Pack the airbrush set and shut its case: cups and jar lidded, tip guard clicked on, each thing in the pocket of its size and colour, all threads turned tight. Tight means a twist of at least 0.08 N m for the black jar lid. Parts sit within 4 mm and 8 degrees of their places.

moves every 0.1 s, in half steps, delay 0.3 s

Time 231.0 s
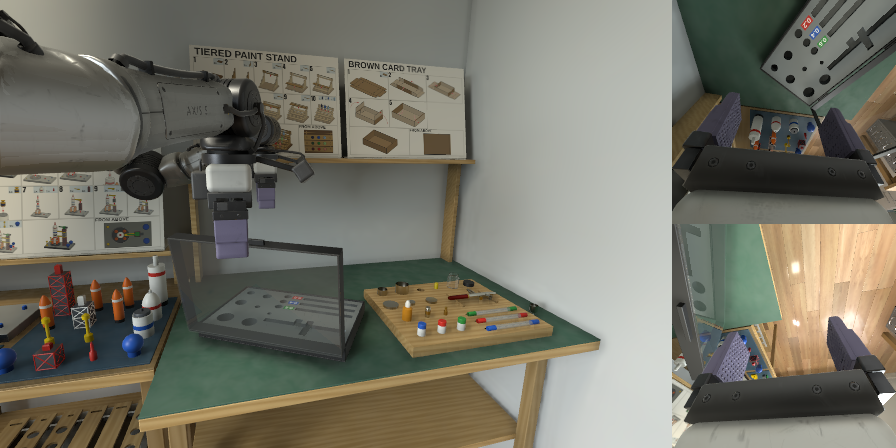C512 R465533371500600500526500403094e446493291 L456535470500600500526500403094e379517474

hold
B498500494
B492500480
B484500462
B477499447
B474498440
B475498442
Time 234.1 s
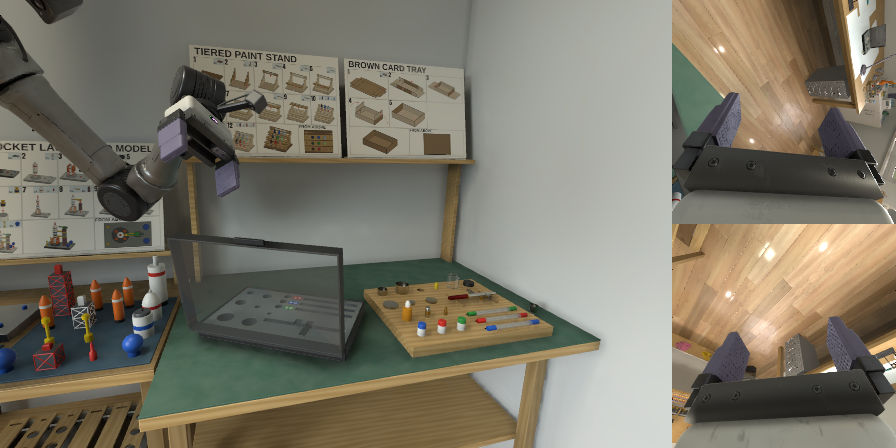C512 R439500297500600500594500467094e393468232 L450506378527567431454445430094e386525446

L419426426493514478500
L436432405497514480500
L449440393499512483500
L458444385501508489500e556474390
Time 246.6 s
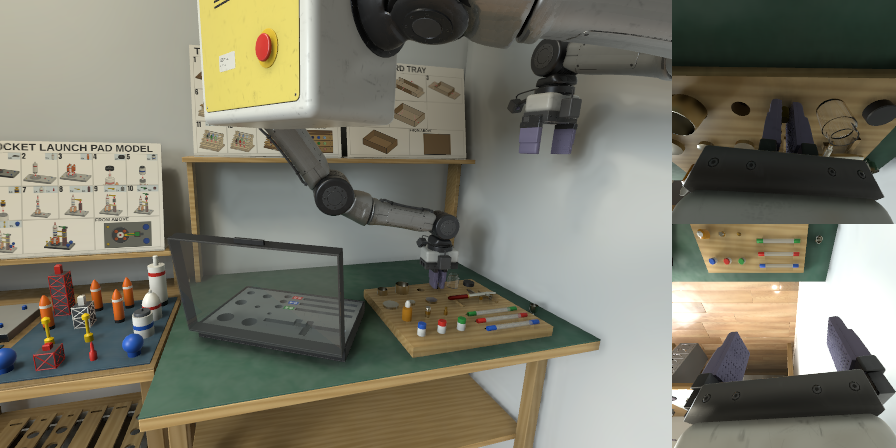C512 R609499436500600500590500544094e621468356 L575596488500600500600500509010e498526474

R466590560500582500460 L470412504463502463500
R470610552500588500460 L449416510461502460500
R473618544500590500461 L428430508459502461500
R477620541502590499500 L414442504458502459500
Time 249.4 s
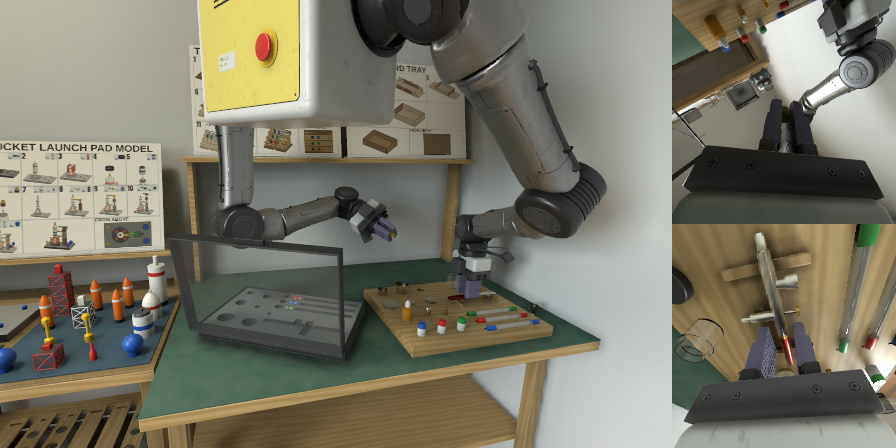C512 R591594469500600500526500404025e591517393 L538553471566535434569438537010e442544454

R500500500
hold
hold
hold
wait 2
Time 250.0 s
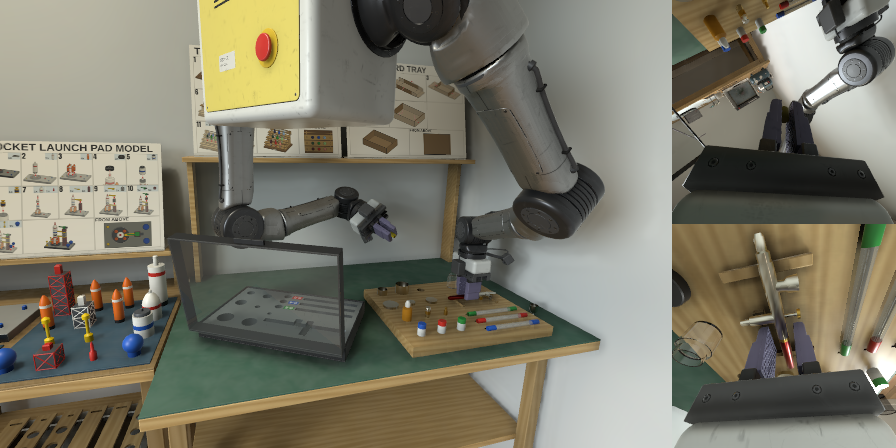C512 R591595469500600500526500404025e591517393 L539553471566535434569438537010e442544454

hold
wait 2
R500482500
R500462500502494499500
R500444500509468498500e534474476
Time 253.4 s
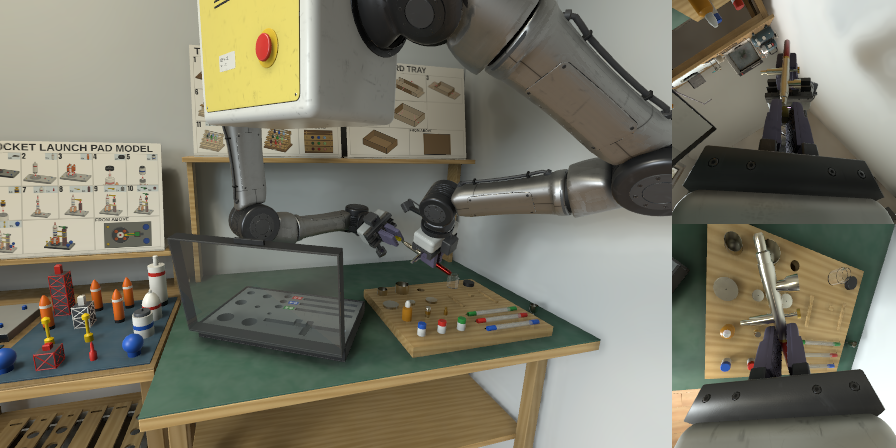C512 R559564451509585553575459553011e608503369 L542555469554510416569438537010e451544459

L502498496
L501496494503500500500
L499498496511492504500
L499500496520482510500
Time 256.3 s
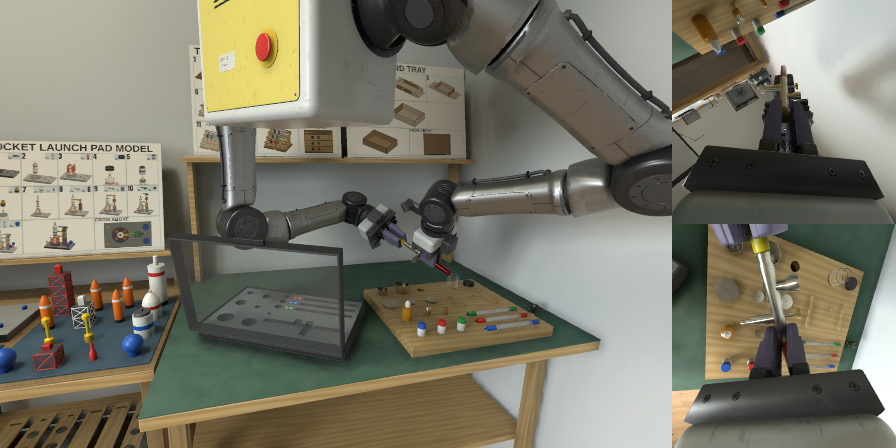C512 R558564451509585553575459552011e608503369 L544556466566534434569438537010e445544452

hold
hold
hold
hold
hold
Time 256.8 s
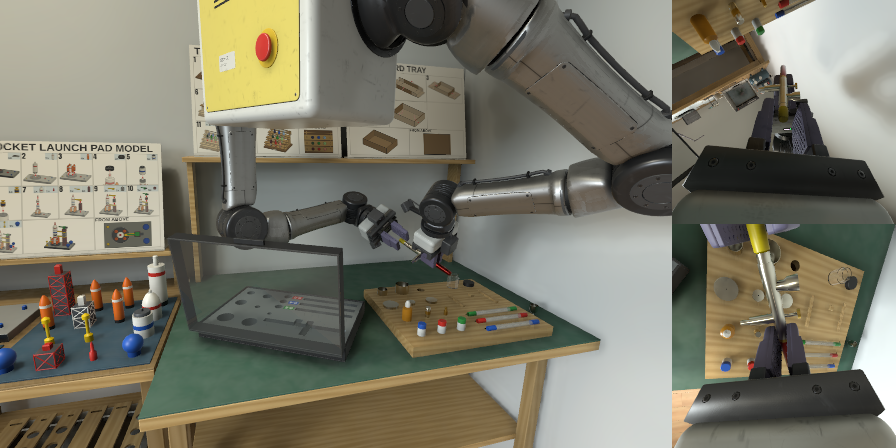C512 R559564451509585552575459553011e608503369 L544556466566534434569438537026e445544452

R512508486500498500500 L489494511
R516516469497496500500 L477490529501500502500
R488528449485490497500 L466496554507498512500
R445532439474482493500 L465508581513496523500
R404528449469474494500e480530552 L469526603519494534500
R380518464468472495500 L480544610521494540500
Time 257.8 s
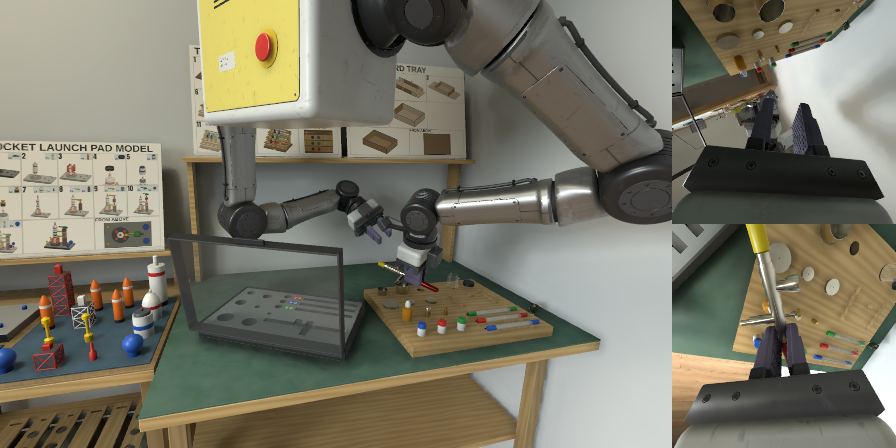C512 R543571437506594534561469573011e604507374 L536560488558557442581451533026e442543469

R378536474474470500500e413548576 L491522553513494520500
R385544473476472501500 L494514535509498511500
R407550479484478502500 L498506517
R432552485490486503500 L500502503501500502500
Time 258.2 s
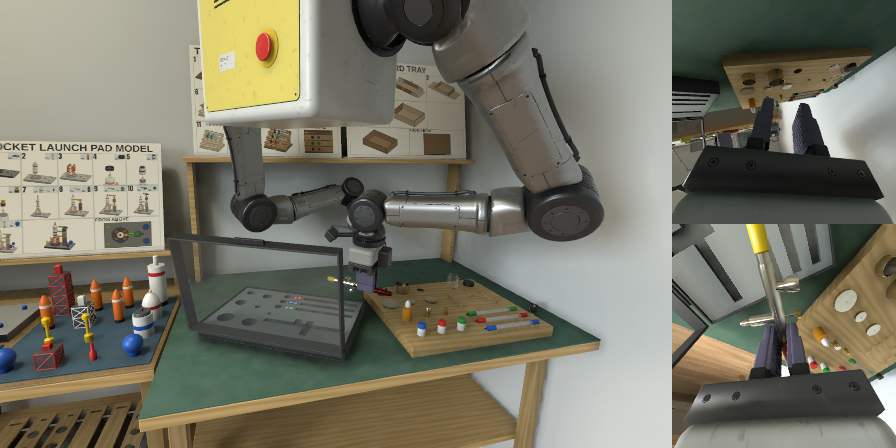C512 R516576432502599513542487590011e589519393 L533569509544578456589467531026e446539482

R461544490
R485532497 L502500499
R497518500
hold
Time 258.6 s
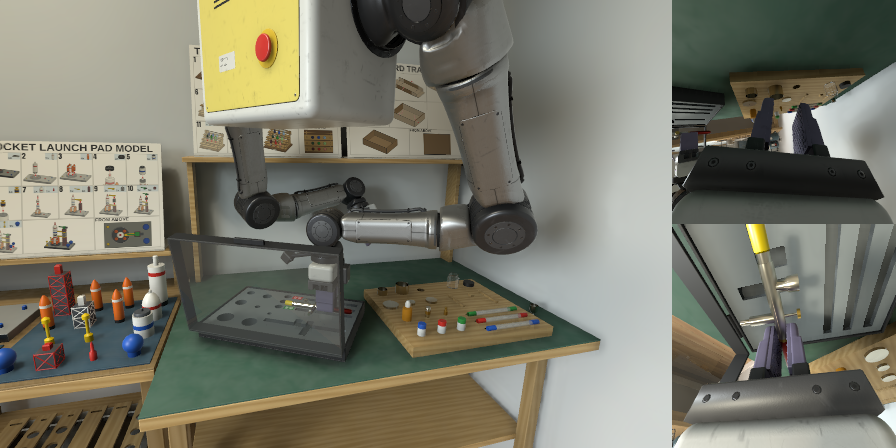C512 R495586427500600500526500596011e572528402 L532571513540582459591471531026e447538485

hold
hold
R500512500
R500522500
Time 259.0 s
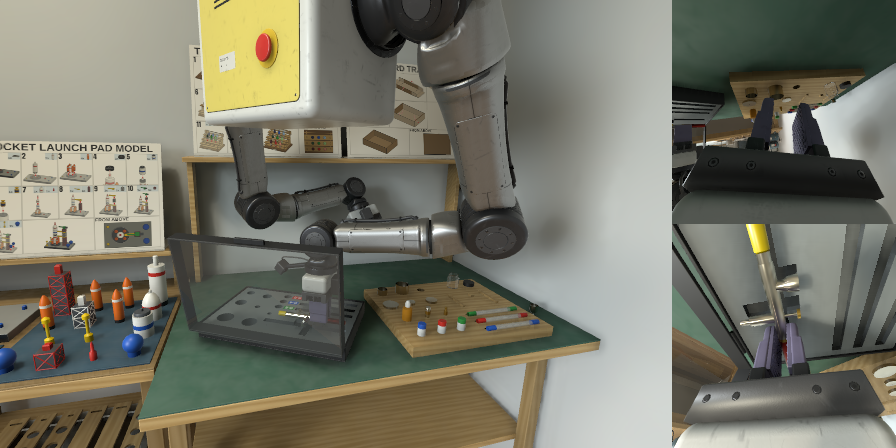C512 R493591427500600500526500597011e569529402 L532571513540582459591471531026e447538485

R497518500
R497510500500498500500
R500508500
R500510500500500500510
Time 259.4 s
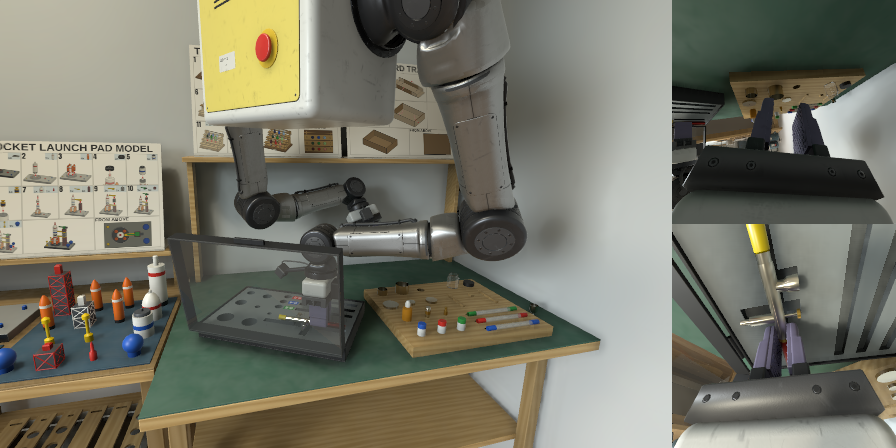C512 R493594427500600500526500597011e569530401 L532571513540582459591471531026e447538485

R500508500500500500509
hold
hold
hold
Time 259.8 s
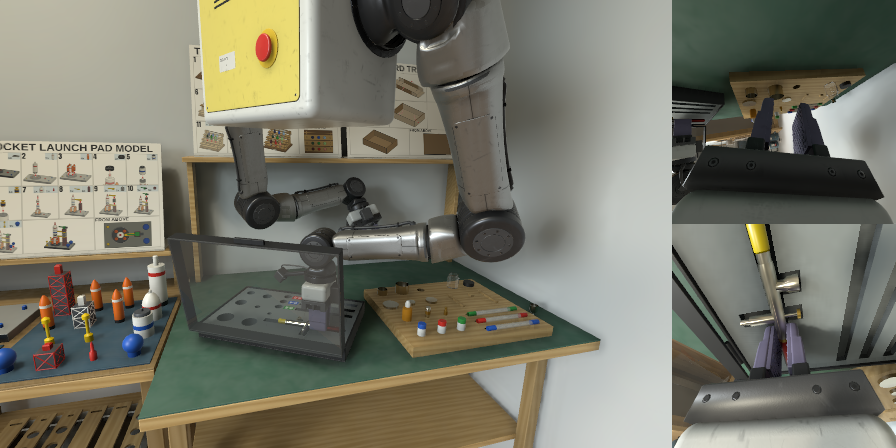C512 R493596427500600500526500597011e568530401 L532571513540582459591471531026e447538485

hold
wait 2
R503480500
R509456498500500500504
R533432497
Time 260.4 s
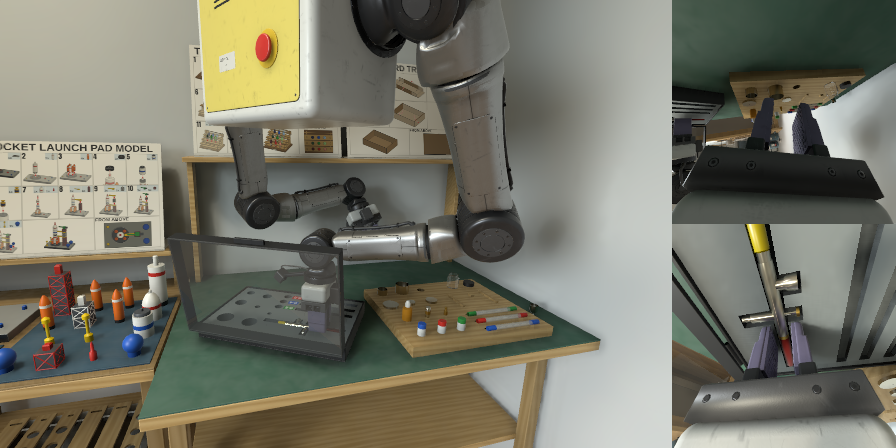C512 R493596427500600500525500597020e568530401 L532571513540582459591471531026e447538485

R561420493500506500500e568464492 L500500500
R592428491500536500500e582462458
R613444488500568500500e585468418
R624458486499584498500e580468394
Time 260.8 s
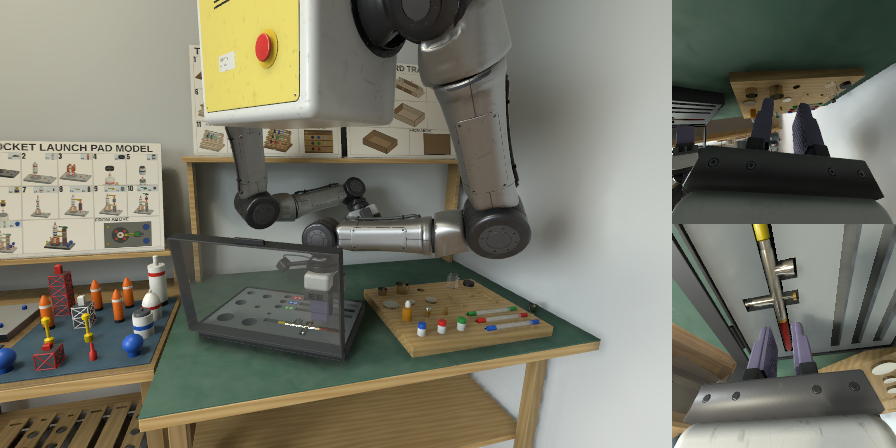C512 R495587427500600500525500597024e572528401 L532571513540582459591471531026e447538485

R628468491499590498500e570464392
R631478499500594500500e560460395
R633484505500594500500
R632488513500592500500
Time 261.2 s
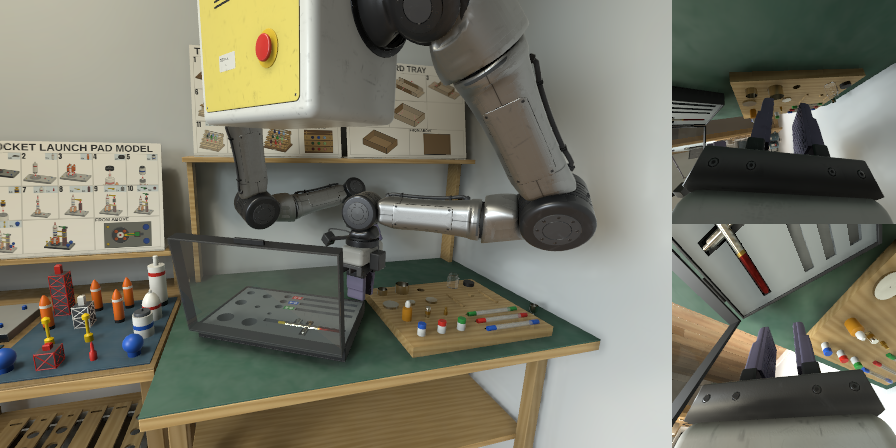C512 R518574425500600500562500579024e590520387 L532571513540582459590471531026e447538485

R630492523500590500500
R628498529499590498500
R627504535499592498500e515478473
R623510546502592499500e509486493
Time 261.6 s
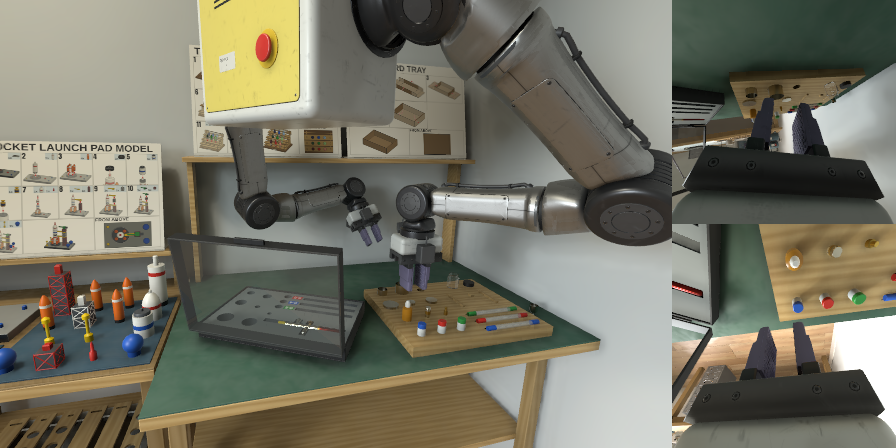C512 R546570426500600500598500521024e601512366 L532571513540582459590471531026e447538485

R617514555502590499500
R609522564500590500500
R600530569500586500500
R584536564502576499500
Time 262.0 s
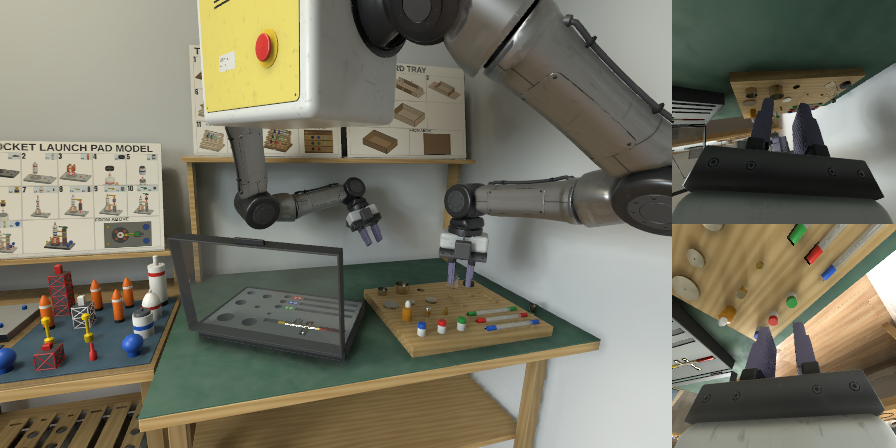C512 R573571433500600500589500454024e604507360 L532571513540582459590471531026e447538485

R562538553500562497500
R536538533500540497500
R516532518502518499500
R507520505
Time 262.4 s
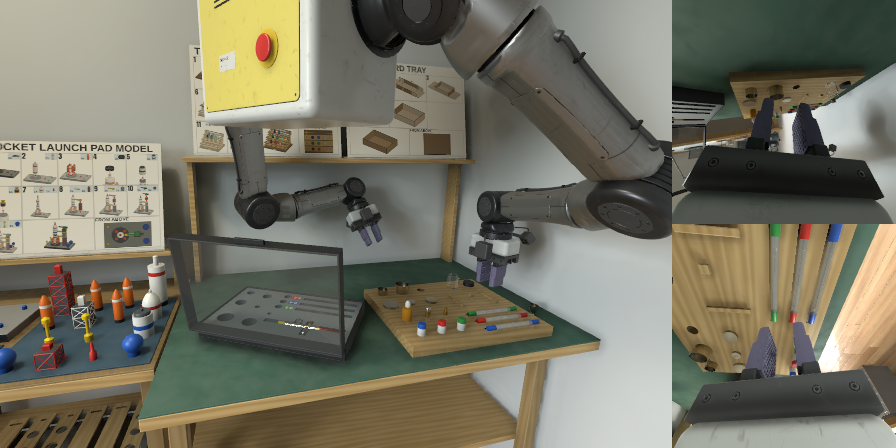C512 R595576447499600500544500410024e601511368 L532571513540582459590471531026e447538485

hold
hold
hold
hold
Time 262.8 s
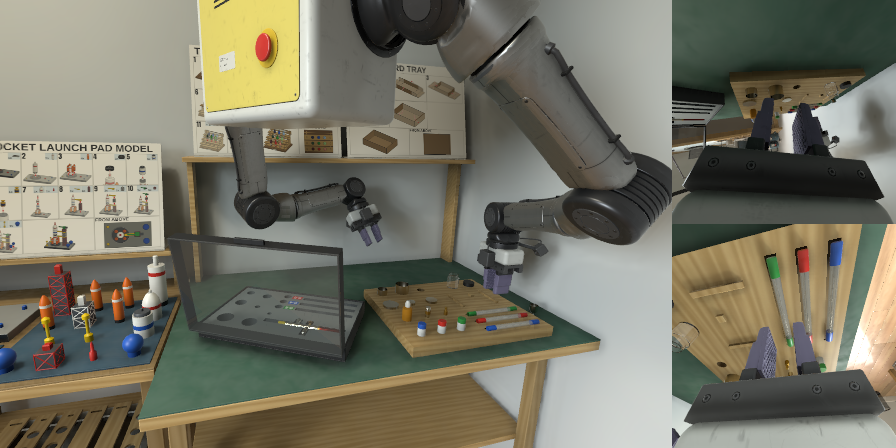C512 R600583452500600500526500403024e599514373 L532571513540582459591471531026e447538485

hold
R500516500
R498534501e493506511
R497550500
R500556500500498500500
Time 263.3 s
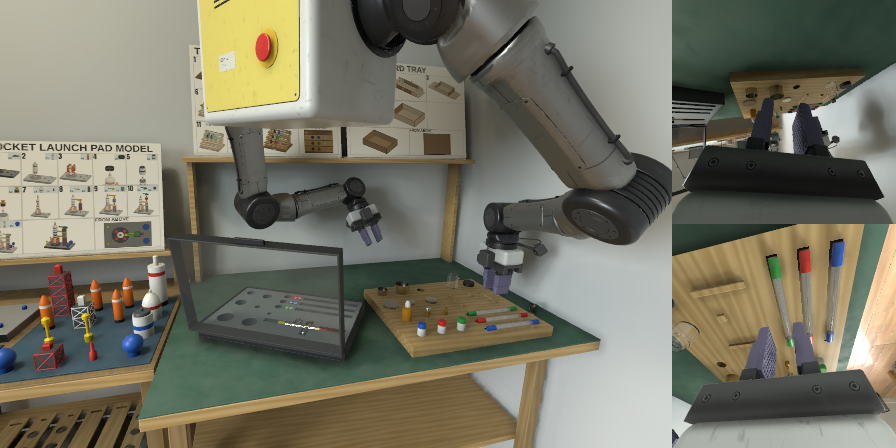C512 R600583452500600501526501404024e599514373 L532571513540582459591471531026e447538485

R499548498
R500532500
R500516500
hold
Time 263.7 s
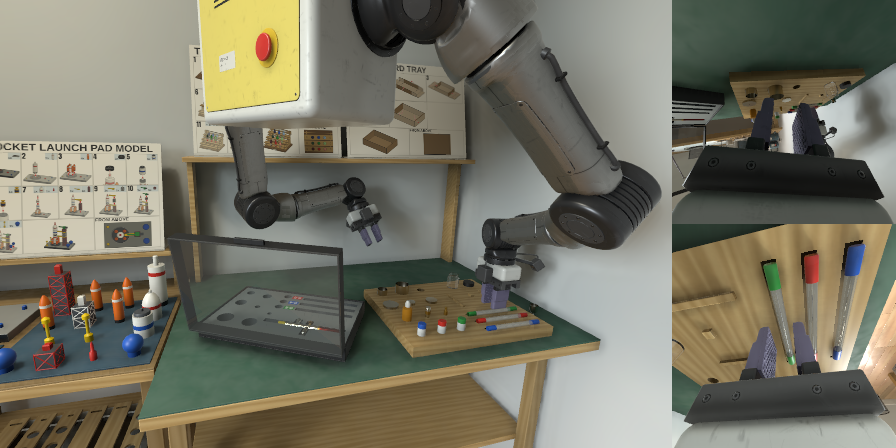C512 R600594452500600500527500404024e596516376 L532571513540582459591471531026e447538485

hold
R500498500500500500484
R500500500
hold
hold
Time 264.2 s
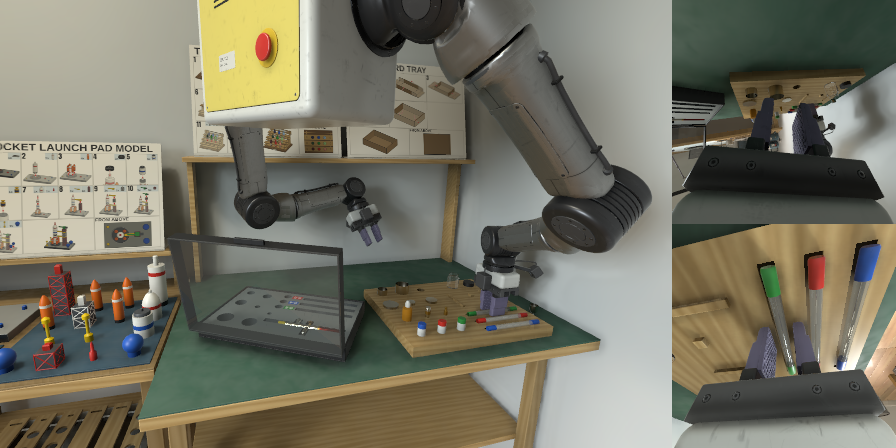C512 R600597452500600500527500404024e594518377 L532571513540582459591471531026e447538485

hold
hold
hold
hold
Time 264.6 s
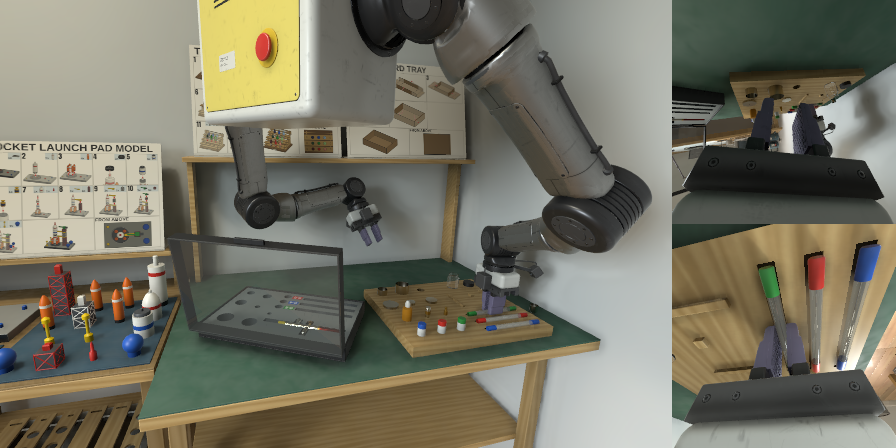C512 R600597452500600500527500404010e594518377 L532571513540582459591471531026e447538485

R500480500
R497458500500498500500
R480432500500482500500
R452420500500462500500
R418432499499438498500e522478493
R389452495497420500500e514486504
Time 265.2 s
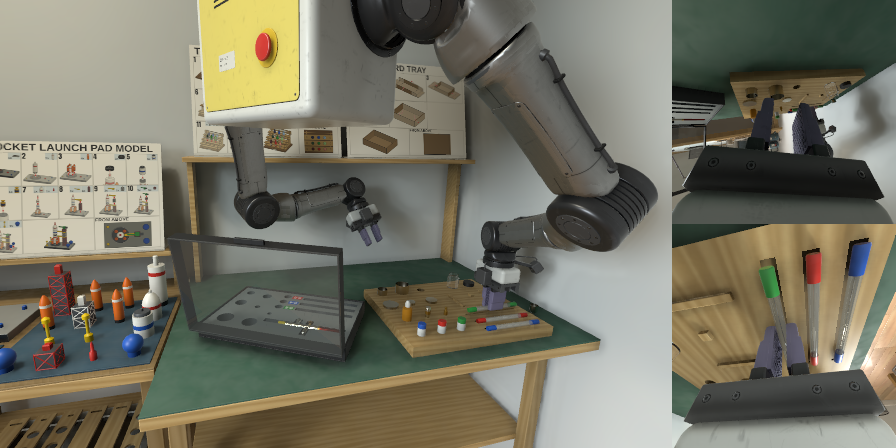C512 R600593452500600500528500404010e596517376 L532571513540582459591471531026e447538485

R375468494498412501500e504496515
R373478491498410501500e496502524
R372484489500412500500e490506533
R372488489498412501500e487508541
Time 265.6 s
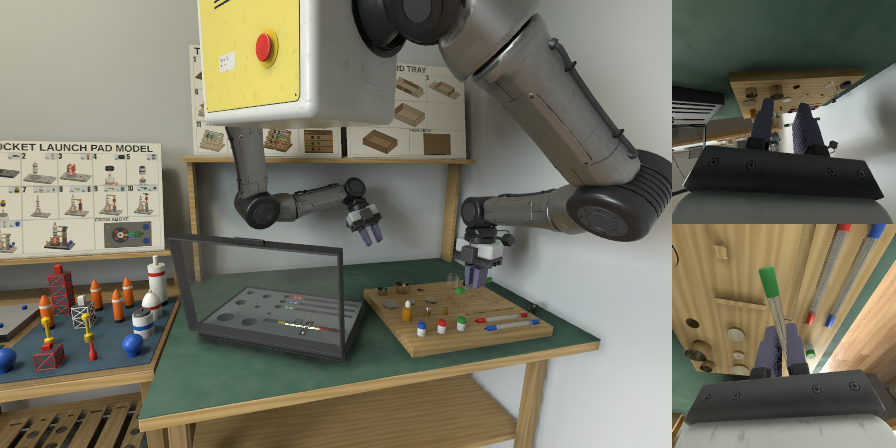C512 R584578451501600500565499424010e600513374 L532571513540582459591471531026e447538485

R372492486498412501500e481512550
R373492488498412501500e477512559
R373498488500412503500e469514568
R373502491500412500500e460514575
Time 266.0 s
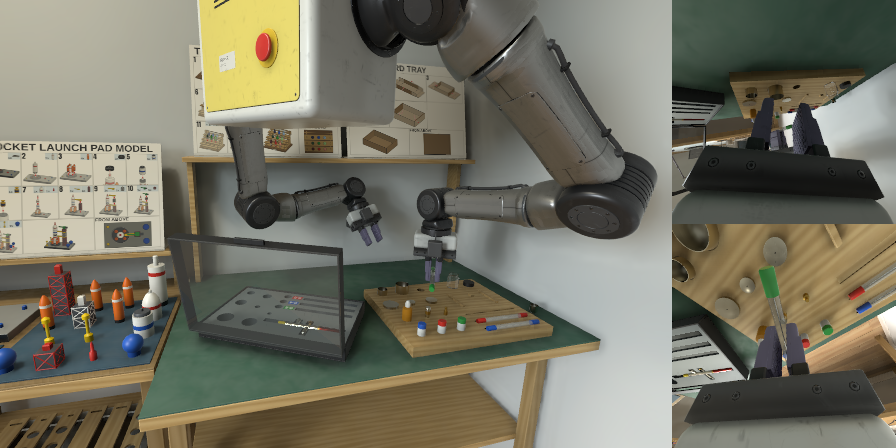C512 R557575449501600500598499479010e598514380 L532571513540582459591471531026e447538485

R373510491500414500500e449516581
R374518492498414501500
R381530494498414501500
R388540497498418501500
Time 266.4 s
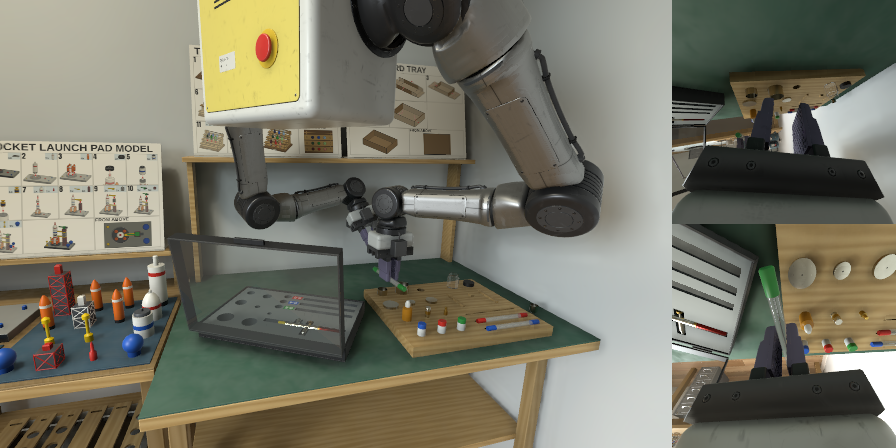C512 R529574446501600500590499544010e591517394 L532571513540582459591471531026e447538485

R409550498500434500500
R435552498501454502500
R466546499500476503500
R487534500
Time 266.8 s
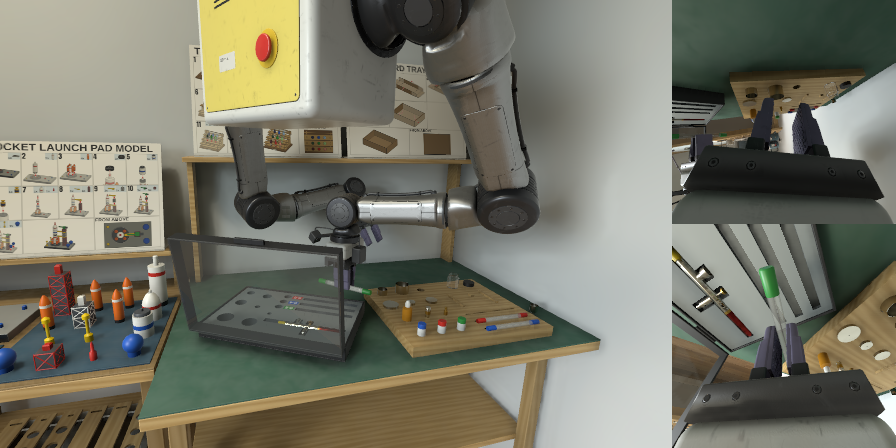C512 R504580445501600500546500589010e577520412 L532571513540582459591471531026e447538485

R497518500500500500500
hold
hold
hold
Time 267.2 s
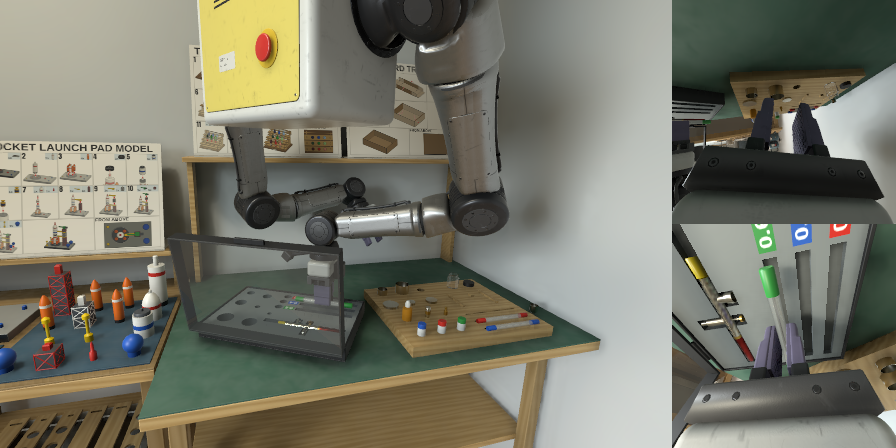C512 R494590445500600500525500597010e568523416 L532571513540582459591471531026e447538485

R503512500
R503524500
R502520499
R500510500
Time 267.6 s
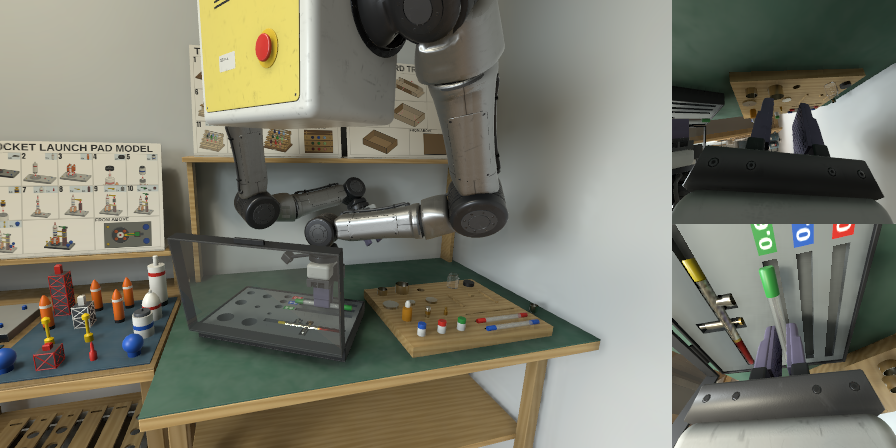C512 R494591445500600500526500597010e567523416 L532571513540582459591471531026e447538485

R498508501
R500510500500500500509
R500508500
hold
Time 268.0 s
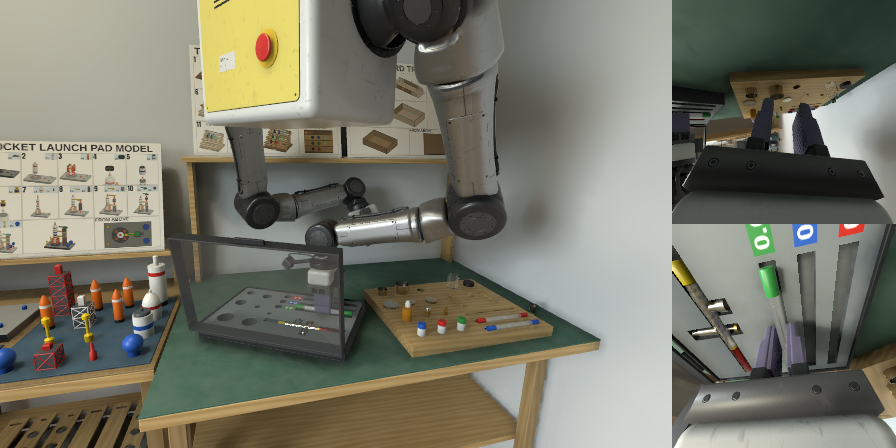C512 R494595445500600500526500597010e566524415 L532571513540582459591471531026e447538485

hold
hold
hold
R502480499e507490509
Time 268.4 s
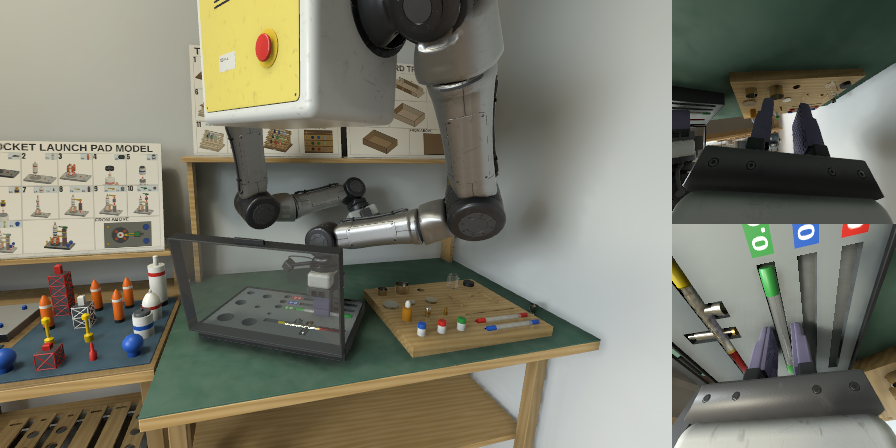C512 R494596445500600500526500597019e566524414 L532571513540582459591471531026e447538485

R508458497500500500505
R533436490500504500500
R562428479500514500500
R589438468500544500500
R607454462500574500500
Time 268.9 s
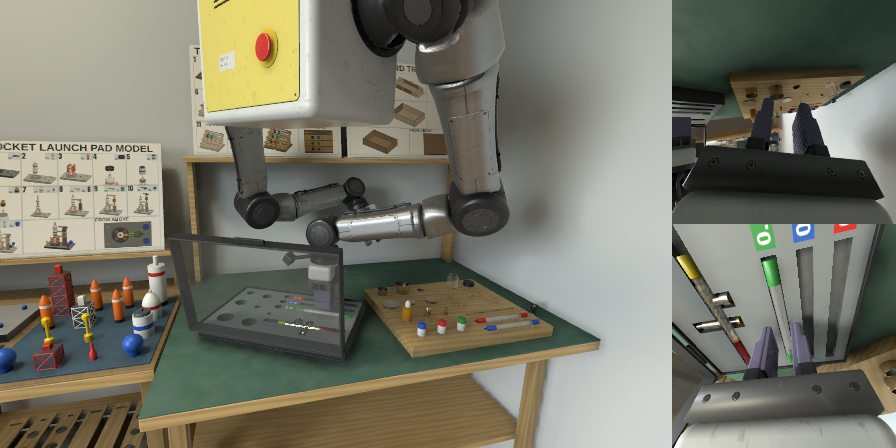C512 R496590444500600500526500597019e568523416 L532571513540582459591471531026e447538485

R619468457499588498500
R623476459499590498500e576480379
R624482464500590500500e566472380
R625486468500590500500e555466383
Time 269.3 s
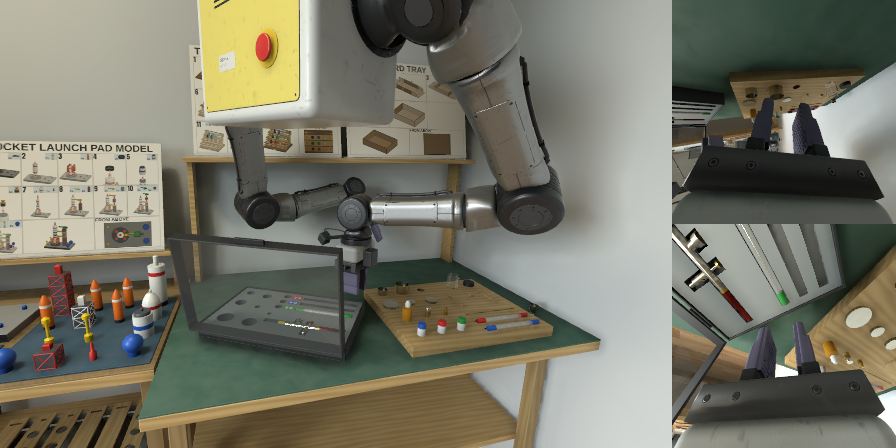C512 R515577437500600500560500580024e585518403 L532571513540582459590471531026e447538485

R627488477500590500500e544464394
R628488488499590498500e537462408
R628490501499590498500
R628494514500590500500
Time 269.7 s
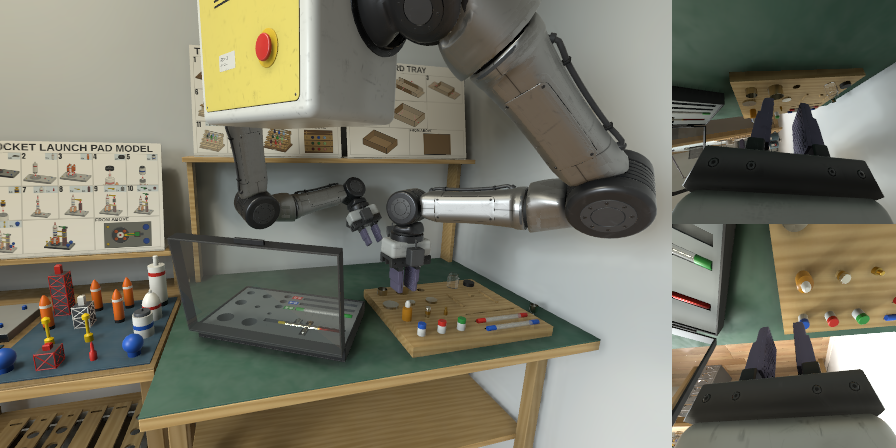C512 R542573430500600500597500525024e599513378 L532571513540582459590471531026e447538485

R627502525502588499500
R624508532502588499500
R619516538500588500500e504496505
R610522543500584500500e500504520
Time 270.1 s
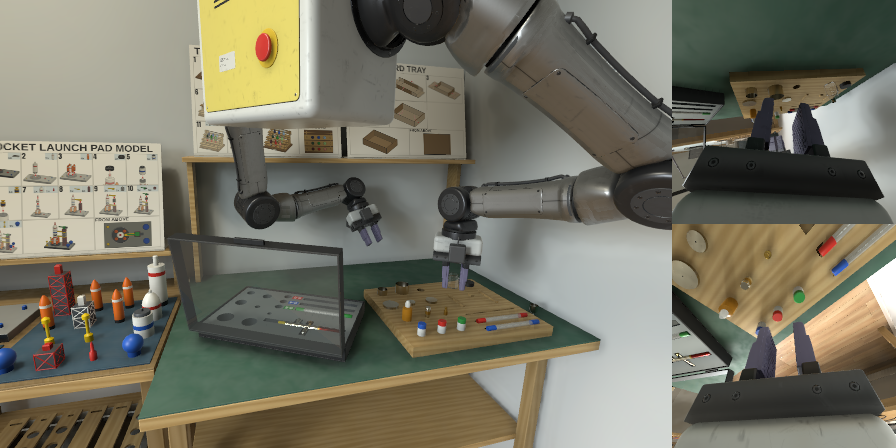C512 R570572431500600500591500459024e605506362 L532571513540582459590471531026e447538485

R592530542502574499500e494512528
R569538532499560498500
R540538519499536498500
R517530509502516499500
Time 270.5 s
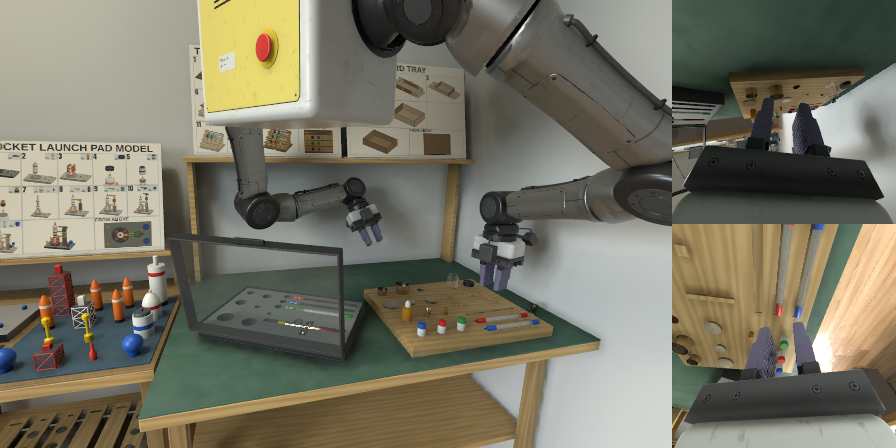C512 R595575440499600500549500413024e606505362 L532571513540582459590471531026e447538485

R507518502502504499500
hold
R498500501
hold
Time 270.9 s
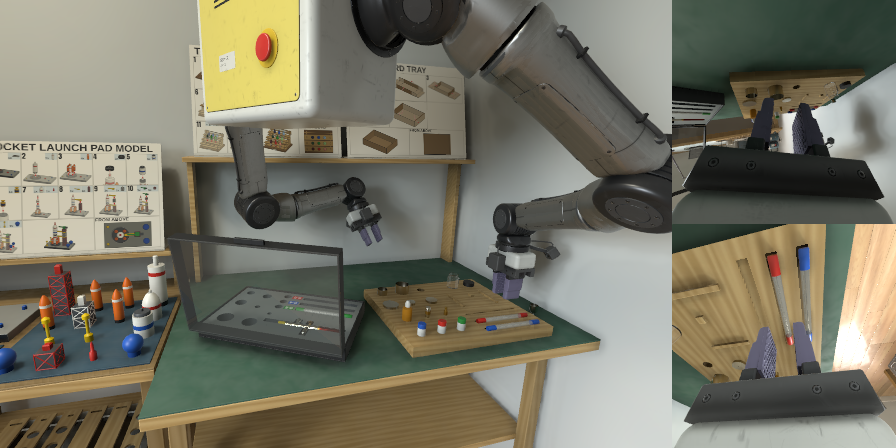C512 R602583443500600500526500403024e604508366 L532571513540582459591471531026e447538485

hold
hold
R500516500
R500534500
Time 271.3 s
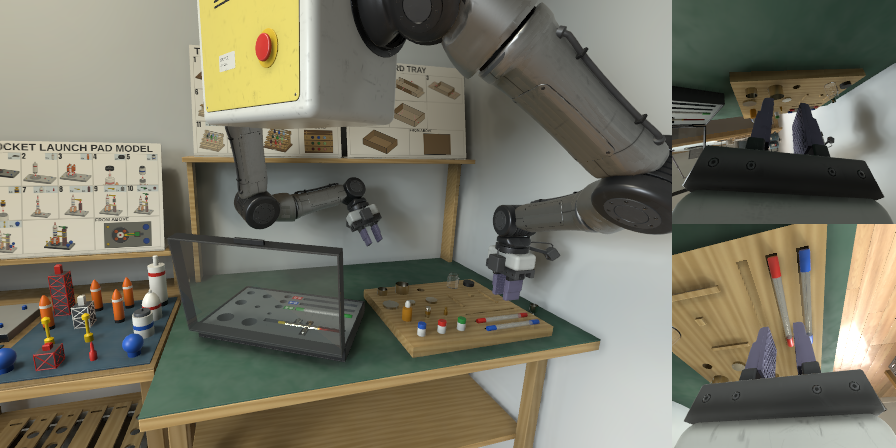C512 R602583443500600500526500404024e603508367 L532571513540582459591471531026e447538485

R498552501
R500558500
R499548498
R500530500
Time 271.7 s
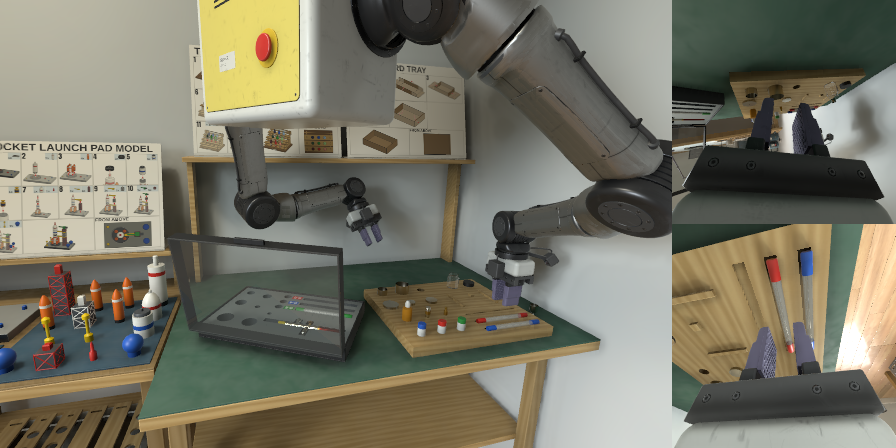C512 R602588444500600500527500404024e602510368 L532571513540582459591471531026e447538485

R500516500
hold
hold
R502498499500500500484
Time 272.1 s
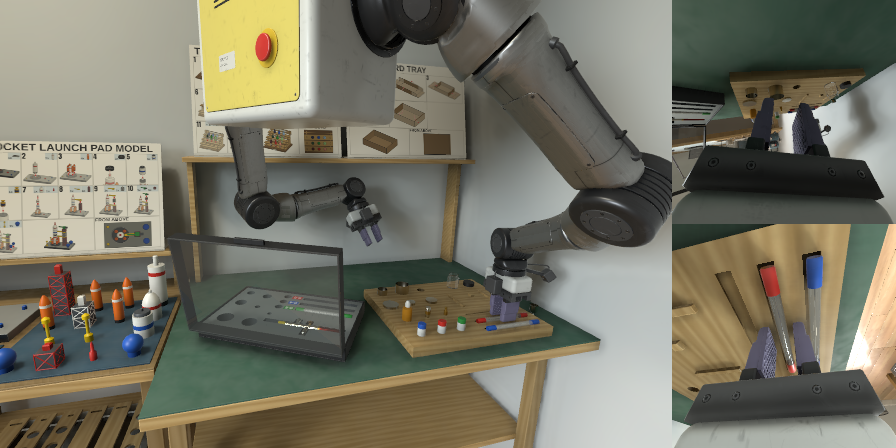C512 R602597444500600500527500404024e599514370 L532571513540582459591471531026e447538485

R500500500
hold
hold
hold
hold
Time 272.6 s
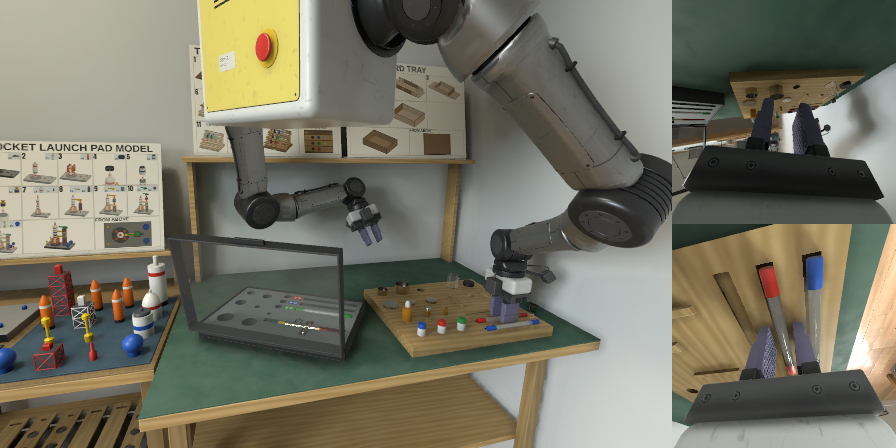C512 R602597443500600500527500404020e598514370 L532571513540582459591471531026e447538485

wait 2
R500480500
R498456501500496500500
R484430505500480500500e526470487
R457418511500462500500e528466493
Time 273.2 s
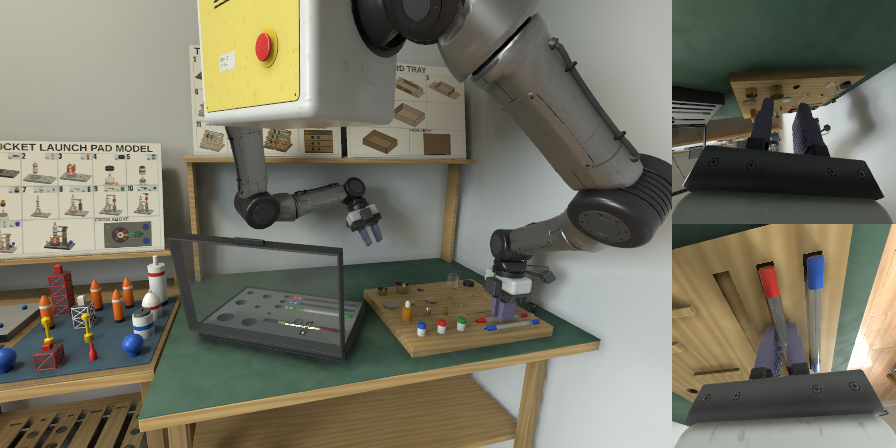C512 R602597443500600500527500404010e598514370 L532571513540582459591471531026e447538485

R425426518500440500500
R396446523500422500500
R379468524498412501500
R376480521498412501500
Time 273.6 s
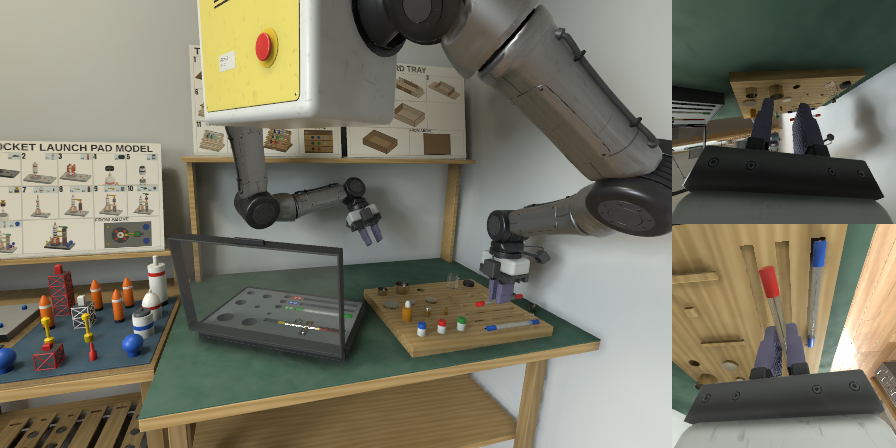C512 R598584445500600500540500408010e603509368 L532571513540582459590471531026e447538485

R374488518500412500500e490508559
R374494515500412500500
R373498513498414501500
R372500512498414501500
